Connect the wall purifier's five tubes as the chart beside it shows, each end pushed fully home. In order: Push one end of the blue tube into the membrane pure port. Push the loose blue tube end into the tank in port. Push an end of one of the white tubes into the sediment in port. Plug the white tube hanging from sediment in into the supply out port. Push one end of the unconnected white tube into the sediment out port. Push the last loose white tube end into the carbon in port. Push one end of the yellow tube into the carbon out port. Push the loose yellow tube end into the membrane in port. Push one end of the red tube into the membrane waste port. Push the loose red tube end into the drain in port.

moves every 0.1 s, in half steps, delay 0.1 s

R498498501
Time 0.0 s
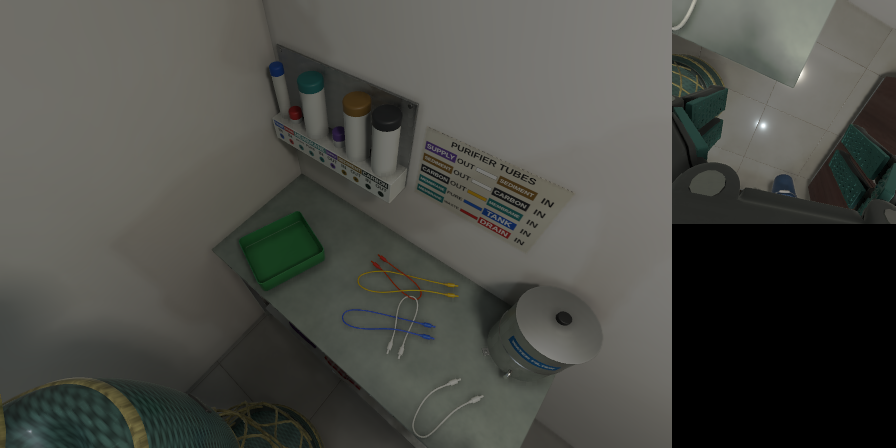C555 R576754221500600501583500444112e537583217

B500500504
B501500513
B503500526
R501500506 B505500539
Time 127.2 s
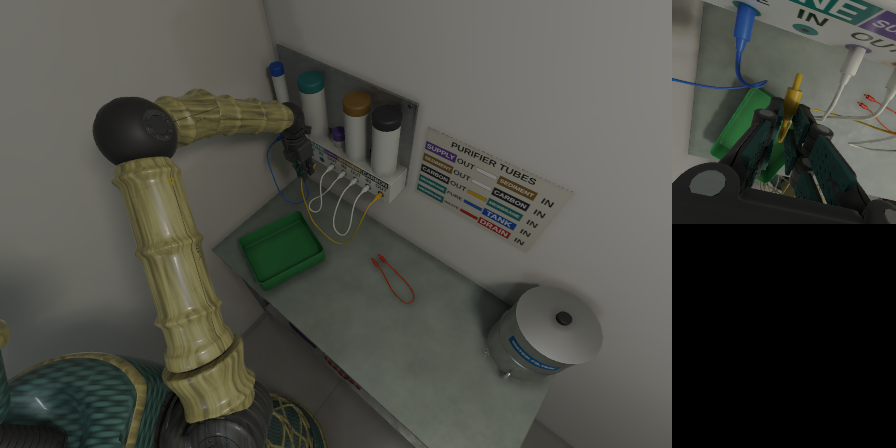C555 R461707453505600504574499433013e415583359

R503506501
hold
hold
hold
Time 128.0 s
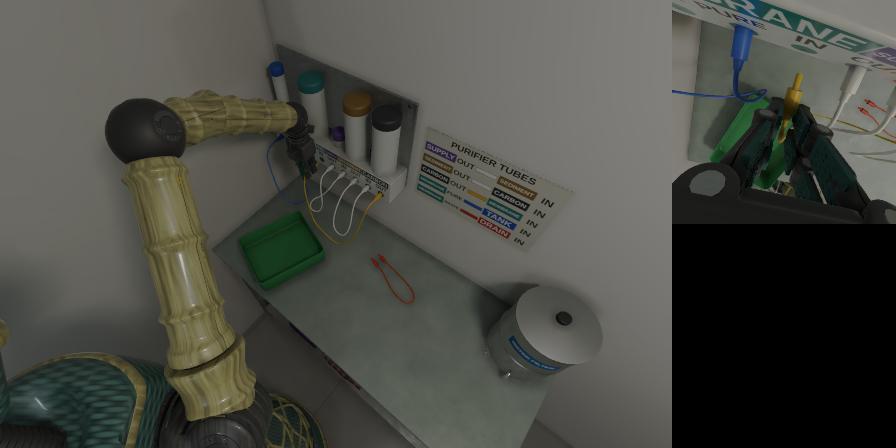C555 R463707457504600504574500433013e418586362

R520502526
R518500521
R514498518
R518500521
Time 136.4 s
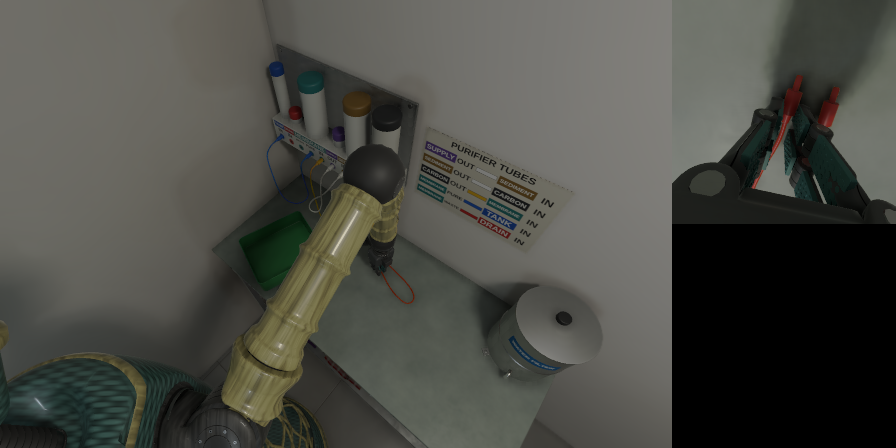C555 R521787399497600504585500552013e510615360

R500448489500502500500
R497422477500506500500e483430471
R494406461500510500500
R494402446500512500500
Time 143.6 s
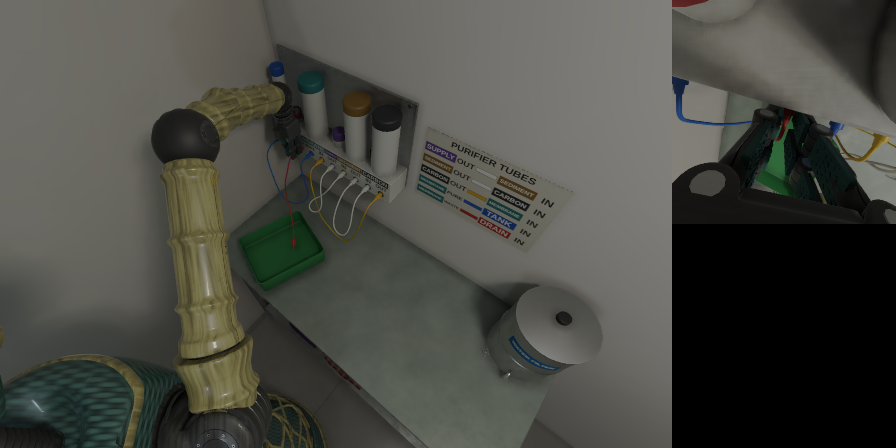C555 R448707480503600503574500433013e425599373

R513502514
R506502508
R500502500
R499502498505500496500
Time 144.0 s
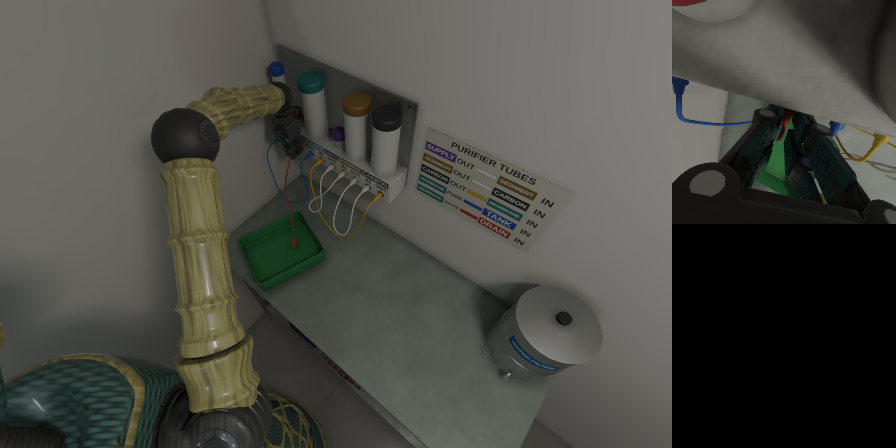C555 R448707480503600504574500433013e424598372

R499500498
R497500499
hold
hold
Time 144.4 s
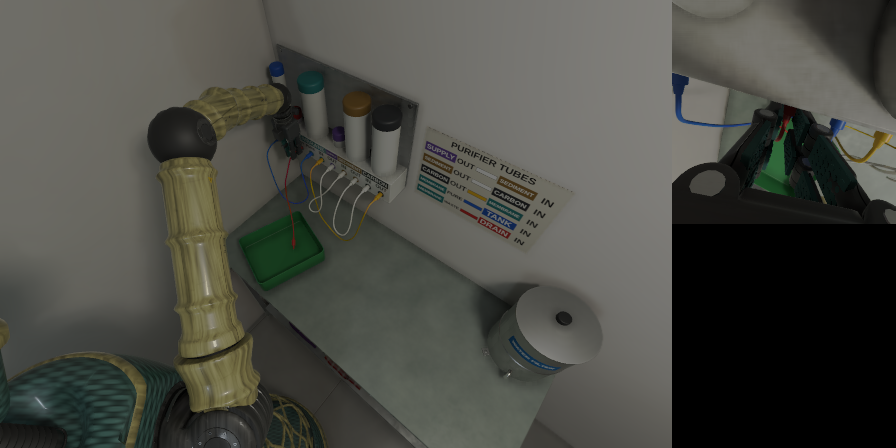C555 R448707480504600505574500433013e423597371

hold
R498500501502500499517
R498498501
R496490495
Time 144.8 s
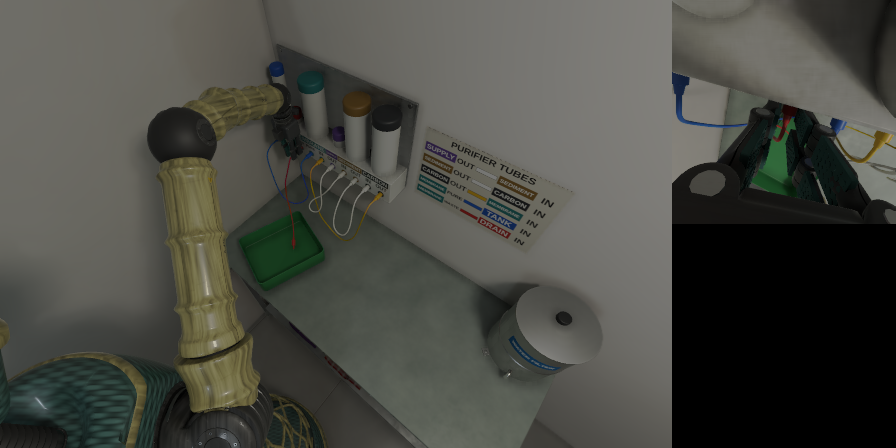C555 R448707480504600505574500433031e423597371

R493478488500500500500
R485464476498506501500
R477456462498514501500
R475470454499524503500
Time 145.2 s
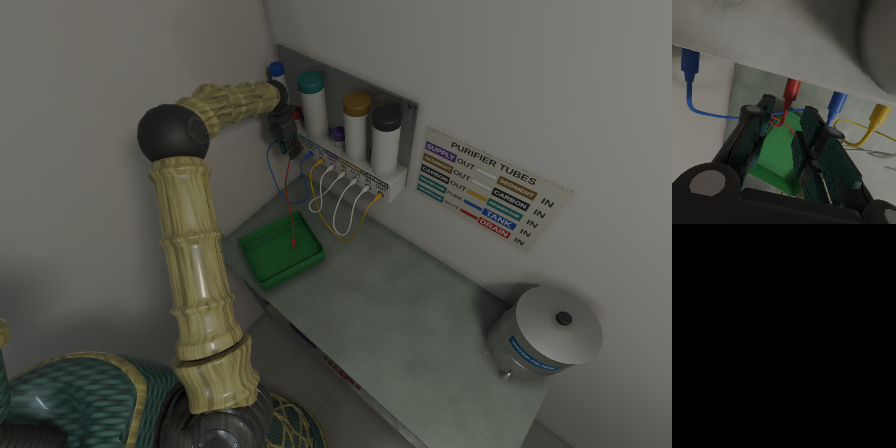C555 R445701475504600505571500429030e420591367

R478488451497534503500
R481502452495538504500e462484478
R483506453495538504500e463488481
R483504453496536506500e478482479
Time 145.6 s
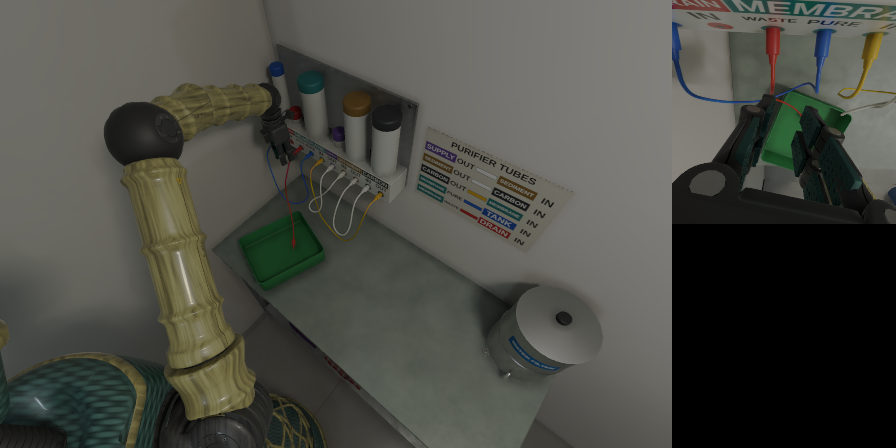C555 R441700465502600502550500413030e412587361

R483506453496536506500e501474478
R484508454498536505500e502476479
R487510455498536505500e493480479
R485516456498538505500e505480482
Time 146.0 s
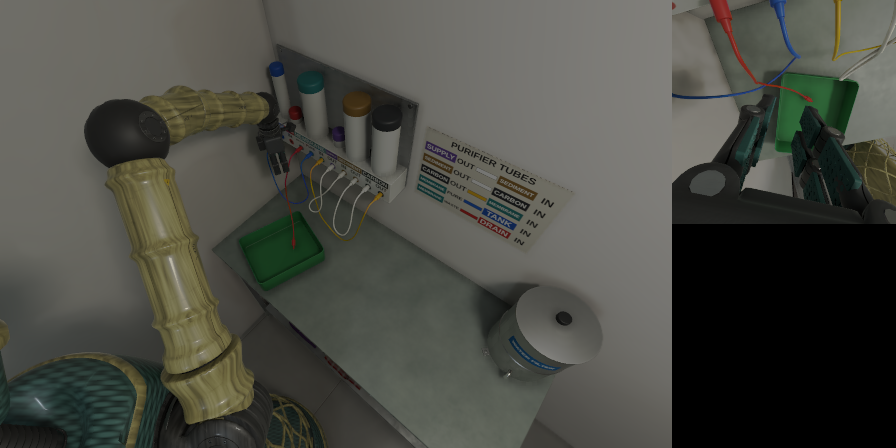C555 R438702455498600500524500403030e411582356

R486516458498538505500e511480484
R491520460499536507500
R495524463499536507500
R495532465500536504500e498494495
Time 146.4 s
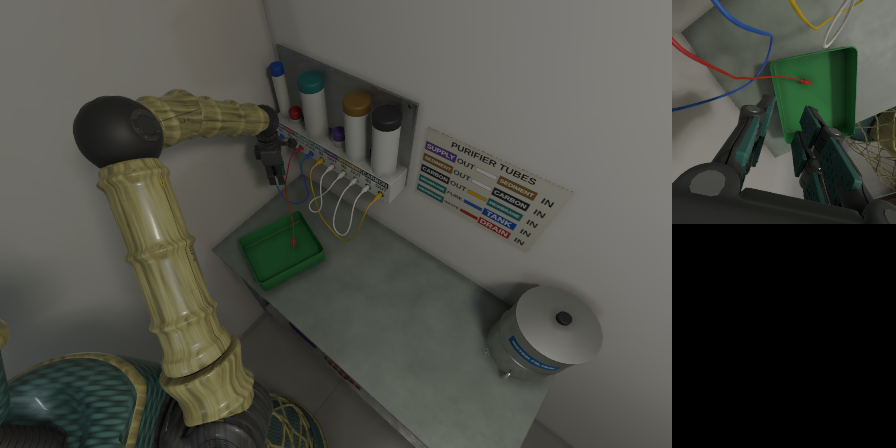C555 R436707446493600500497500400030e411578353

R498540470500536504500e520492500
R507554475501536506500e527504512
R516568482501538506500e522518521
R519578489502536505500e518530531
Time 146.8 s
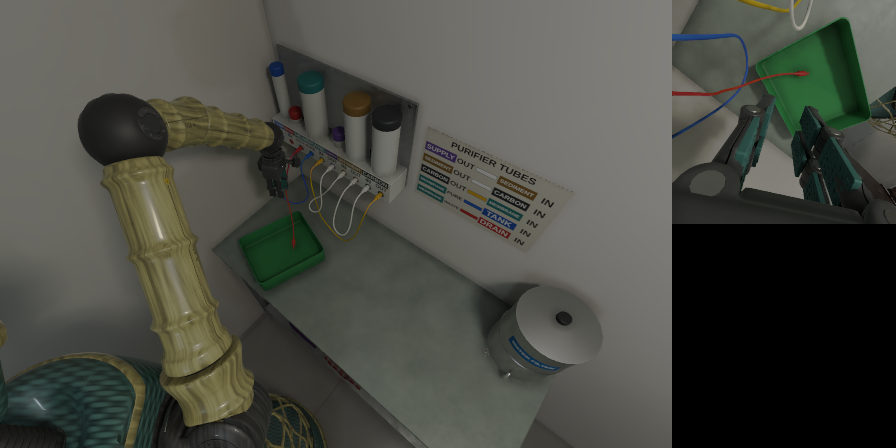C555 R437718441490599503469500405030e415579355

R518578496502536505500e518534536
R514572496502536505500e516532532
R508560494503536503500e510526524
R505552491503538503500e507518516
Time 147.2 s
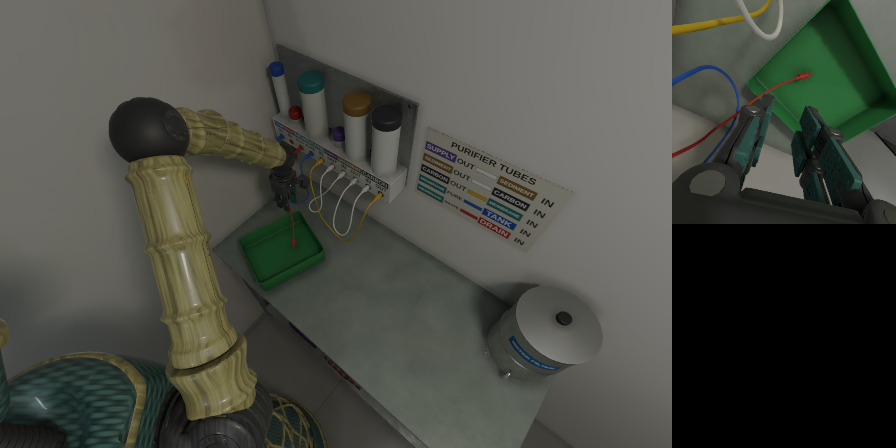C555 R440734440488599508445500417030e418586362

R501546488504538505500e506516515
R498542490504536505500e506514513
R497540488503536503500
R497540488505536502500
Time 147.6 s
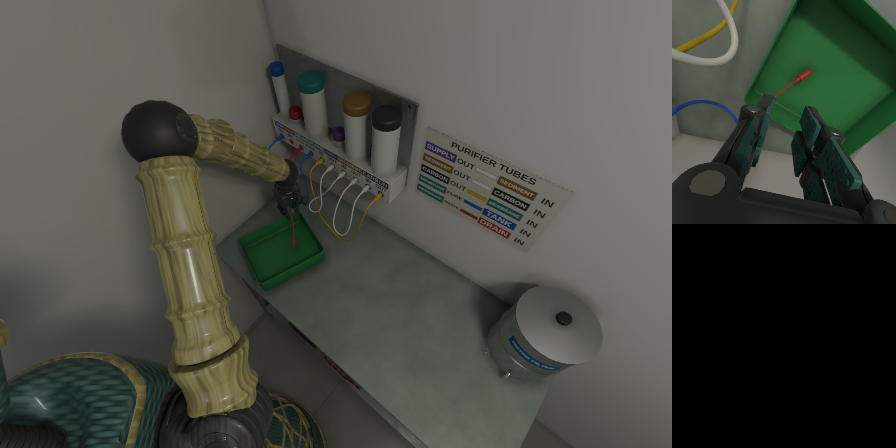C555 R440743438488598513424499435030e419590365

R494538487505536502500
R494534487505538502500
R494532487505538502500
R494532487505536502500
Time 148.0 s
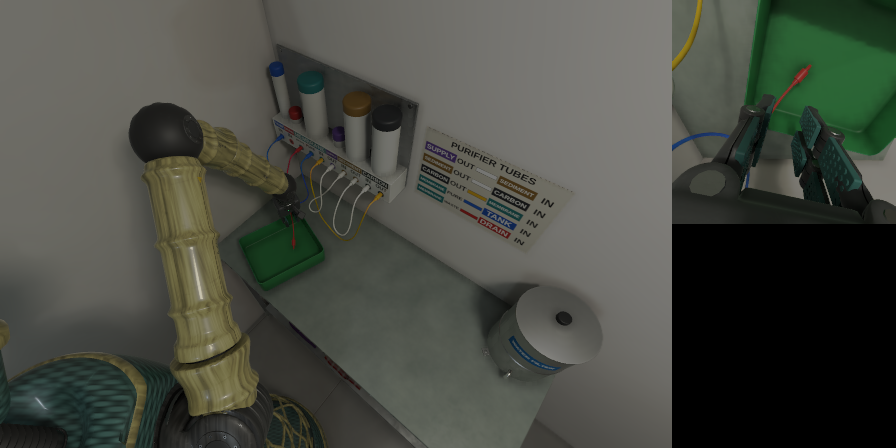C555 R439751435491597520409500459030e420592367

R493532488505536502500
R492532486505536502500
R492530486507536501500
R493528488506536499500
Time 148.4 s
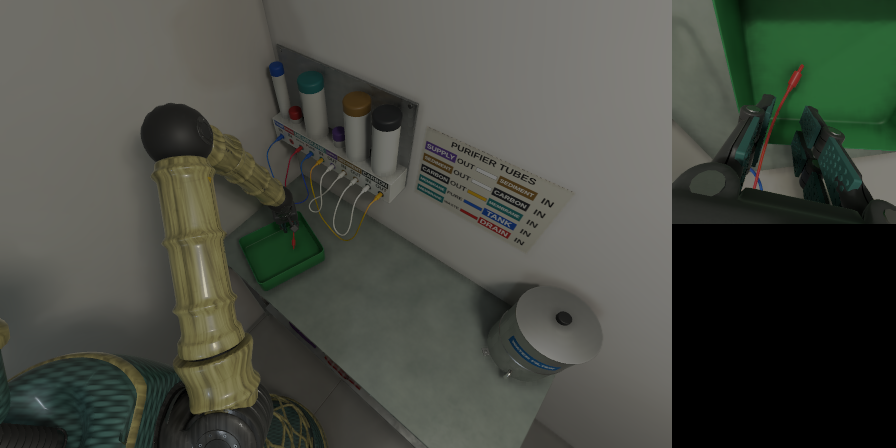C555 R437758433496596526401500485030e426594369

R494528485504536500500
R492526486504532500500
R493522490504526500500
R497516493503518501500
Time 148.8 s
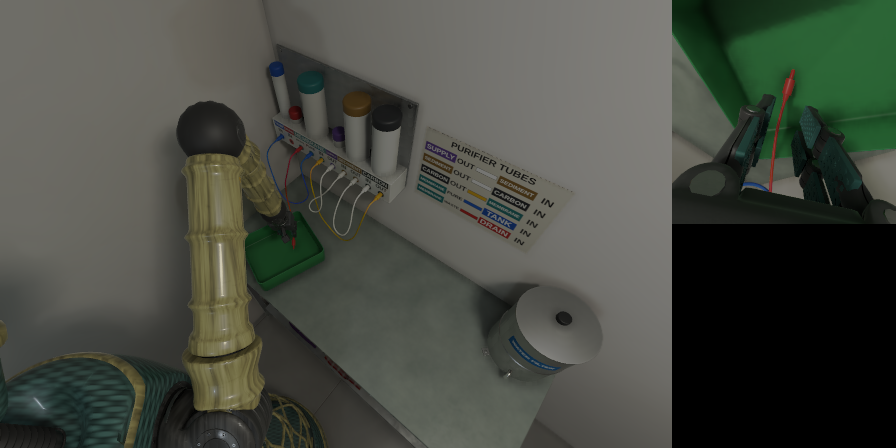C555 R436764430503595530400500509030e444596372

R498508495502512499500
R494502496502506499500
hold
hold
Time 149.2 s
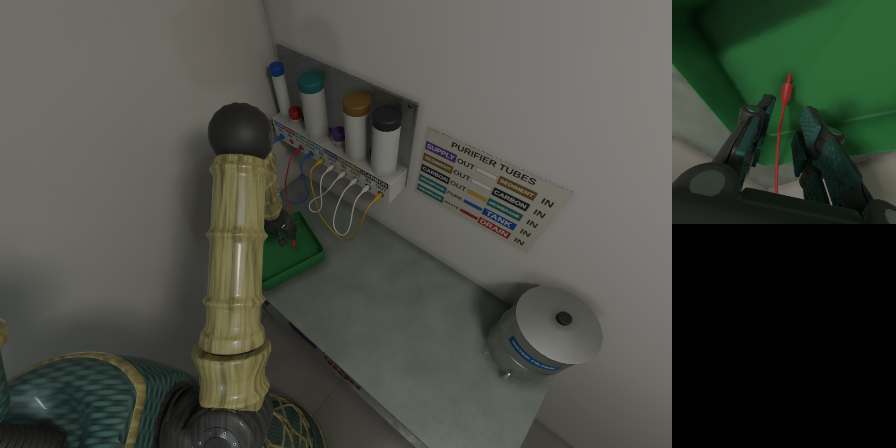C555 R435765430504595531401500515030e451598373

hold
hold
hold
R496498500
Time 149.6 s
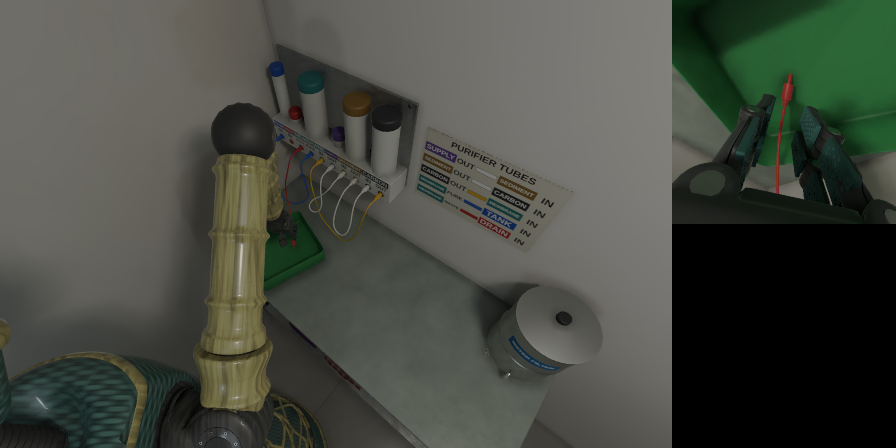C555 R436765430504595531401500515030e451598373

hold
hold
hold
hold
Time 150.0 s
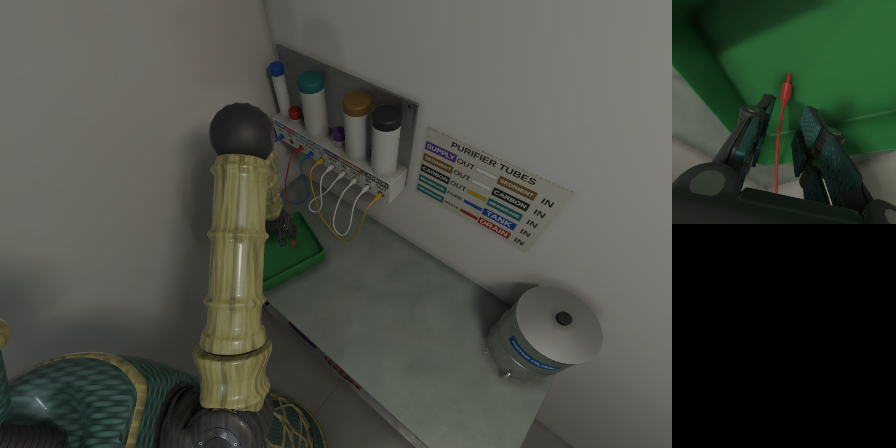C555 R435765430504595531401500515030e451598373

R499508503497498499500
R501516506496496500500e454510509
R500520509494496501500e453516512
R499522512494494501500e464518514
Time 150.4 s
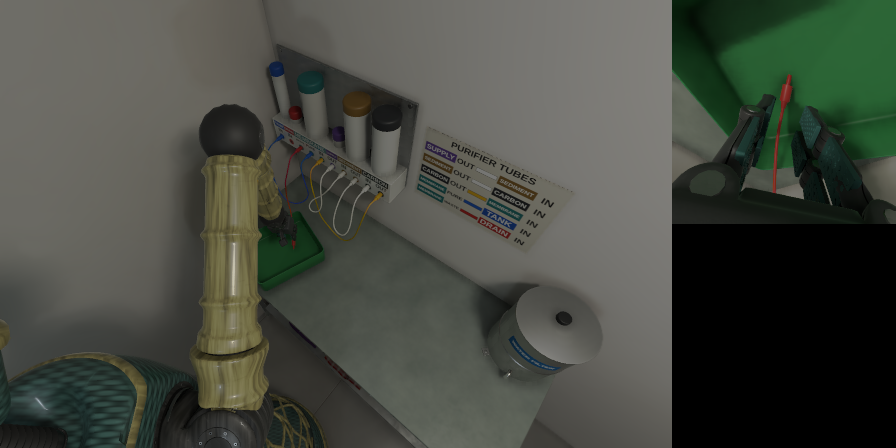C555 R435768431503596528401500513030e443600374

R499524513494492501500e526528515
R499526513494492501500e598538514
R504534514492492501500
R504540518492492501500
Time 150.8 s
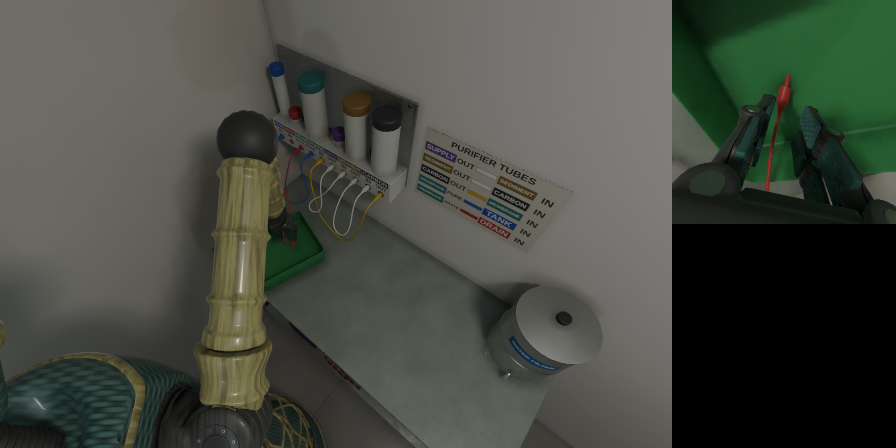C555 R436774434502597523400500507030e458608378

R499542513494494501500
R500534509
R501526506
R502520504
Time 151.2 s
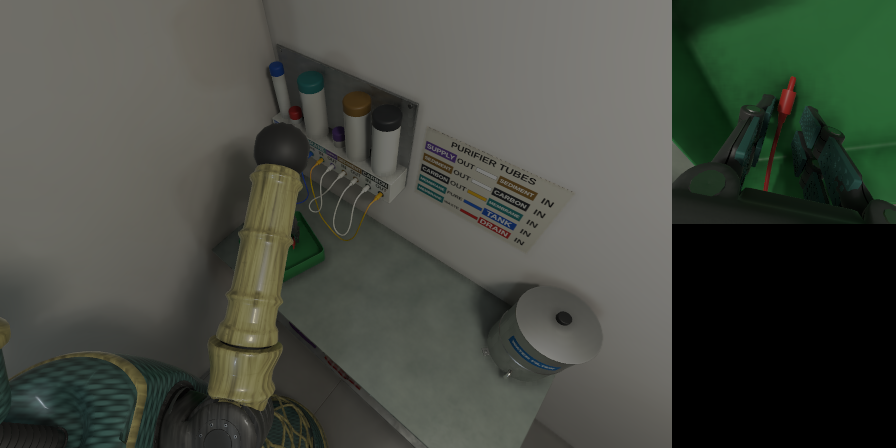C555 R436782437501598520400500504030e464617381

R503512501
hold
R498498501
hold
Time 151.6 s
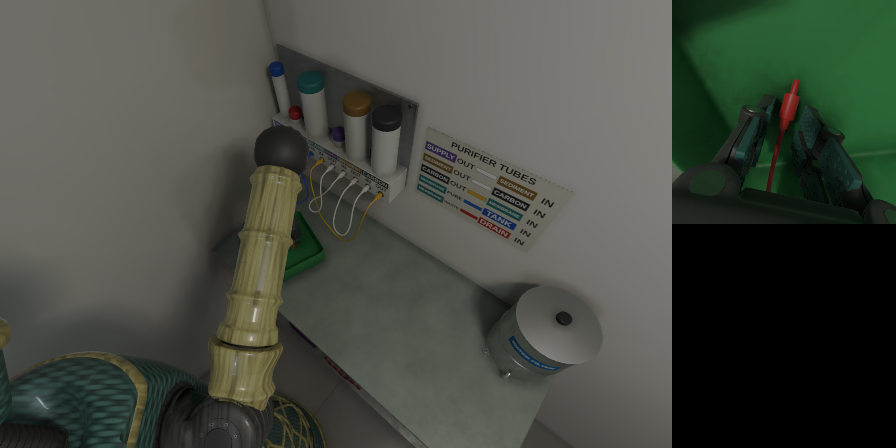C555 R436783437501598521400500504030e464619381

R500500500500500500470
hold
hold
hold
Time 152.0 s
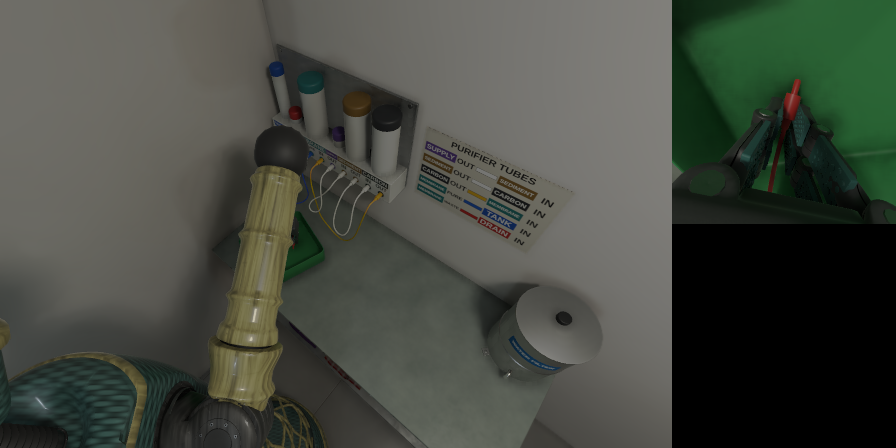C555 R436784437501598520400500504013e464619381

hold
hold
R500498500
R499488498
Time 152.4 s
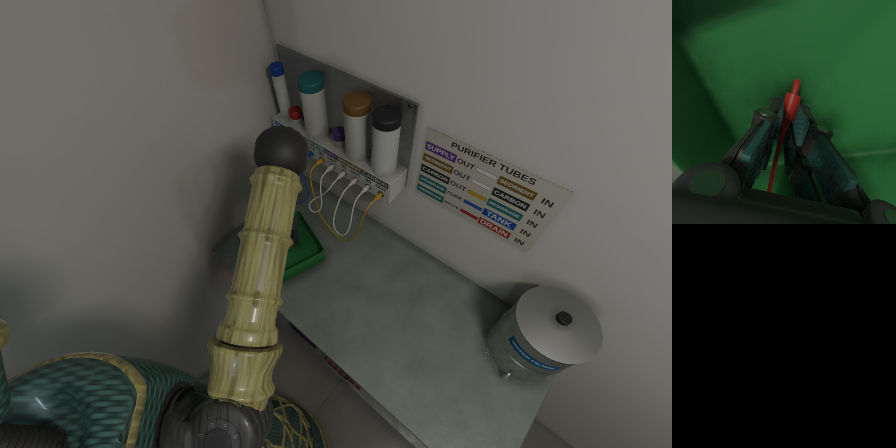C555 R436783437501598521400500504013e464619381

R497474499500498500500
R496456500498492501500
R493442499496484500500
R493448499494474501500
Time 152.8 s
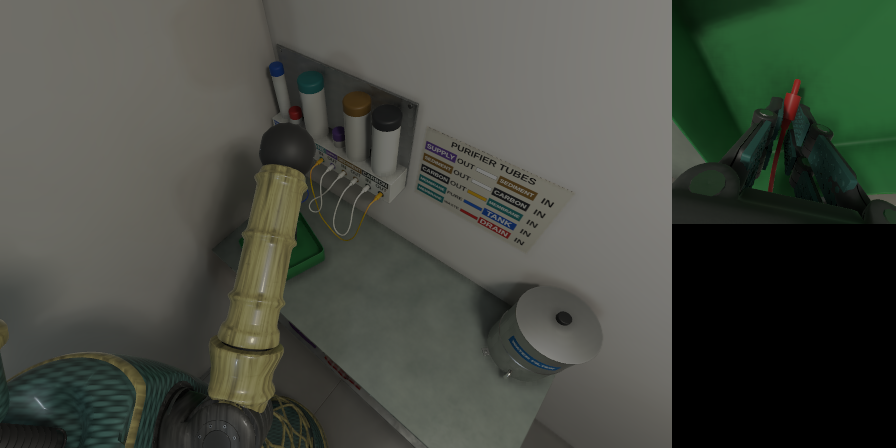C555 R435775437500598520400501498013e472614377

R490462498494466501500
R487470501494462501500
R486470502491462500500
R487470501491462500500
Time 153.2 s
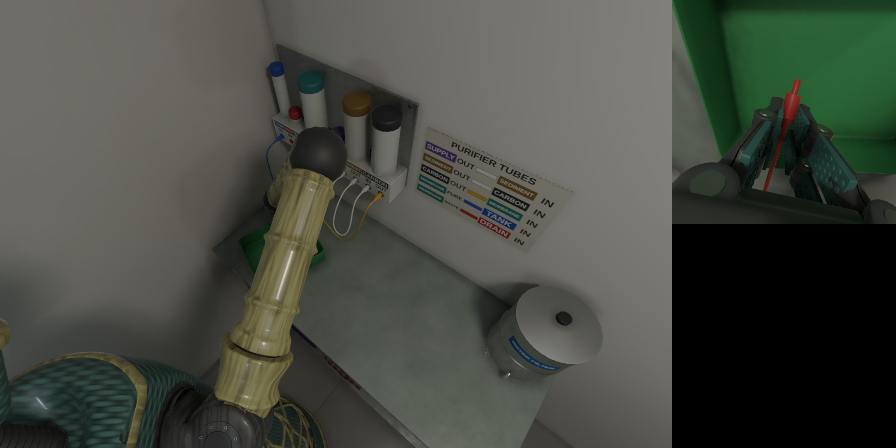C555 R433767437496599514404500472013e486617373

R487468501493462499500e535510489
R486466504495462498500
R485464505494462496500
R485464506492462497500
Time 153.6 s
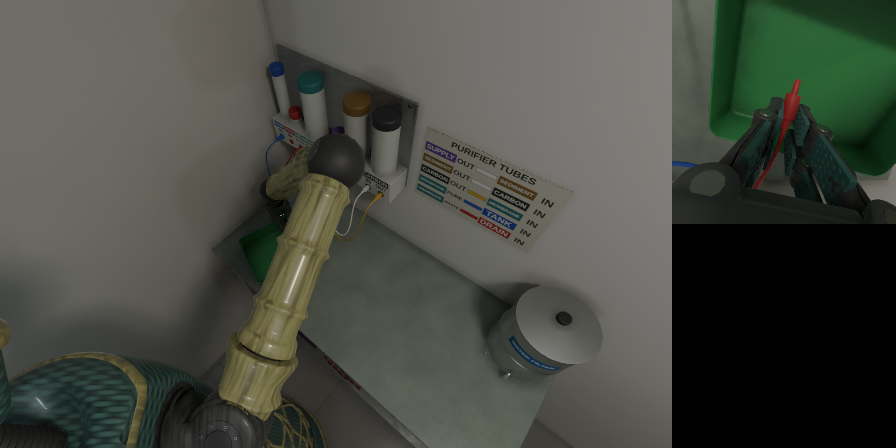C555 R431760438495600508416500446013e493618371

R486464508494462496500
R487462510494462496500
R485458511493462494500
R483456512495462493500
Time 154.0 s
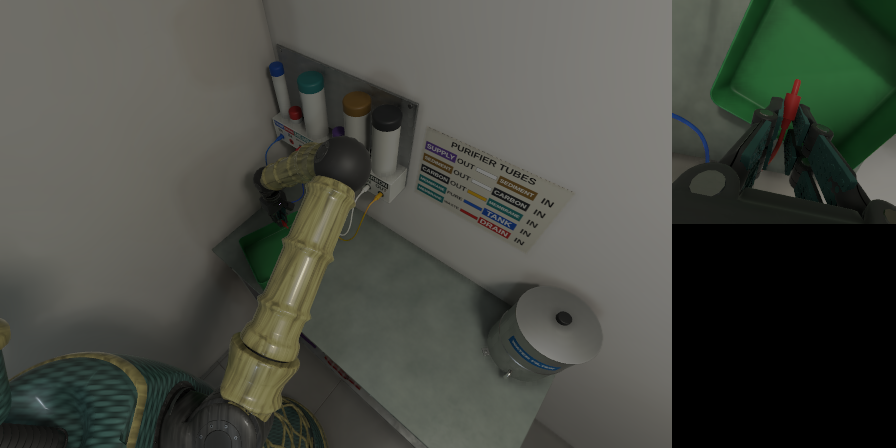C555 R428751440497600502435500424013e495619371

R483452516496462495500
R483448521496462495500
R484446522497462493500
R482440530497464493500
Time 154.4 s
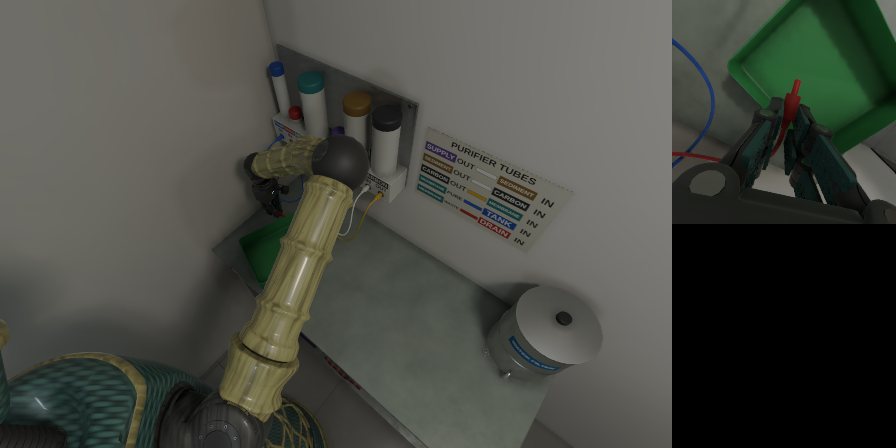C555 R425740444502600499459500409013e493618371

R480436533497464493500
R485438535497462493500e472484506
R489442535499462492500
R494448536499462492500
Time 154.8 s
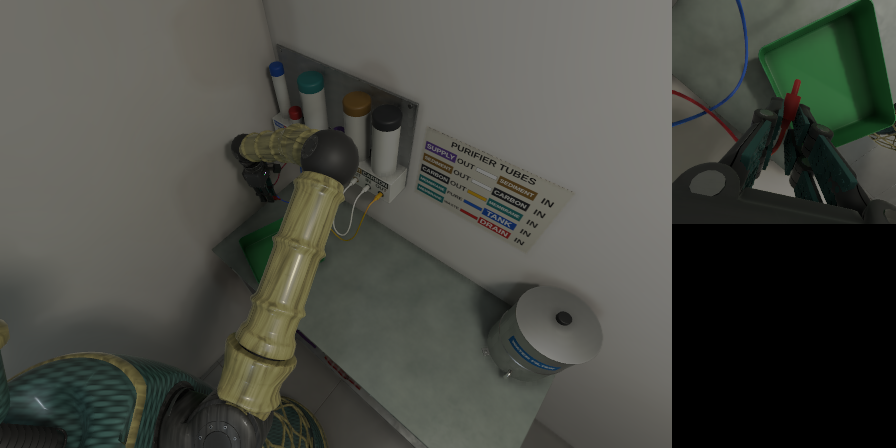C555 R421727451508600499486500401013e488615372

R498452536500462491500
R503456536501462493500
R504460533501464493500
R507464532501464493500
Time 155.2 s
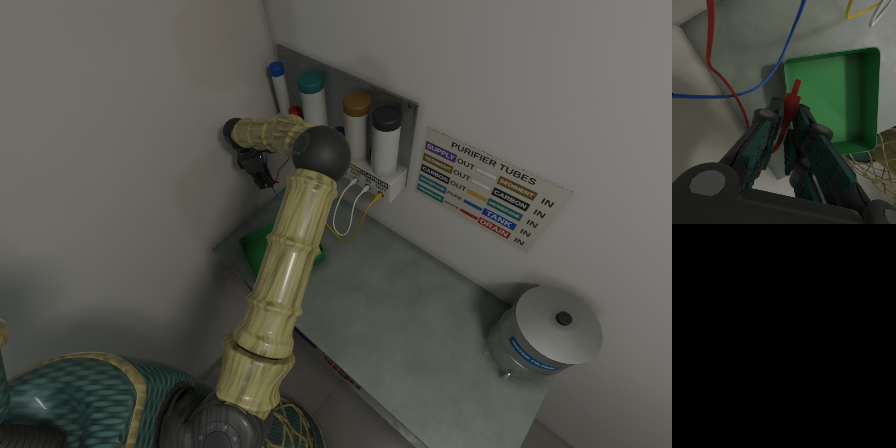C555 R422717459513599502514500401013e485614373

R510466533503462492500
R510468533503462492500
R512468532503462492500
R514470531503462492500
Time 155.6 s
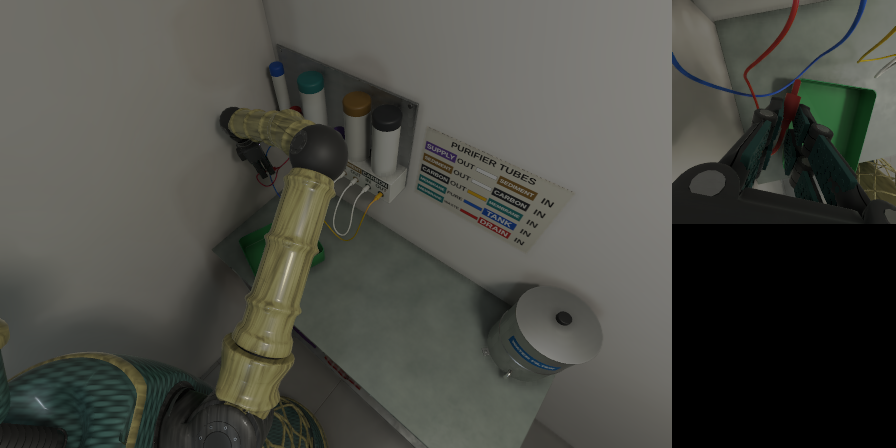C555 R424710466518598508541500409013e484613373

R516474532504462494500
R516476532504464494500
R518478531504464494500
R521494532505468496500
